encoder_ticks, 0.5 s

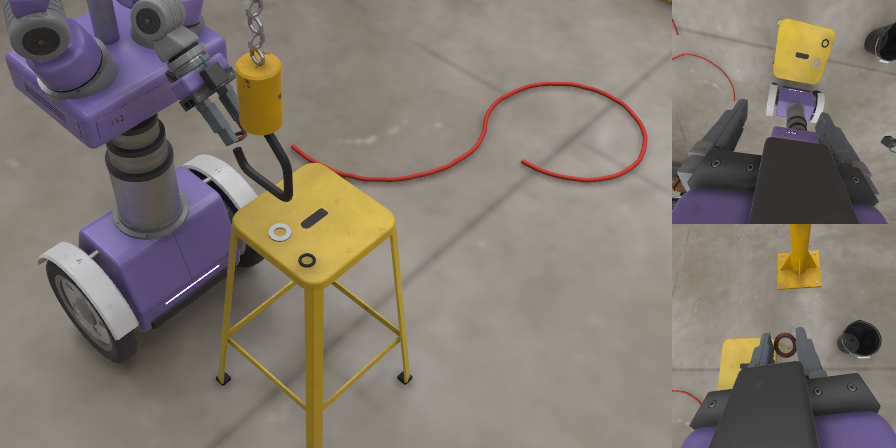R joints -63 22 -56 118 -28 8 26, 532 -111 1059, 71 7 -70, 13 -99 3, 32. L joints -23 24 -14 61 -14 99 8, 470 187 1197, 0 0 -100, 0 -100 0, 94. Torso joints 179. Camera 1388 -785 2036, -45 49 -74, 72 69 2
1335,2298,1416,3389,1732,2137,2341,32,1791,2319,1891,2744,1885,3171,2139,94,179

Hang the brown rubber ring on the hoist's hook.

1332,2189,1370,3285,1709,2216,2291,32,1791,2319,1891,2744,1884,3171,2139,94,179
